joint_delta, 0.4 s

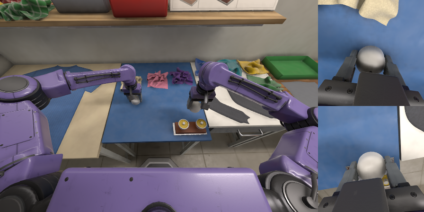R joints 80 57 107 123 -47 -123 109, 415 -187 105, 0 1 -100, -2 -100 -1, 58. L joints 103 37 65 95 -56 -86 79, 521 150 15, 0 0 -100, -2 -100 0, 58. Torso joints 623. Base. Head 0 57. Camera 120 0 566, 54 0 -84, 0 -100 0

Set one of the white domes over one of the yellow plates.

R505604522615552497520494 L498500500499498502499495 T501 B500500500 E501500
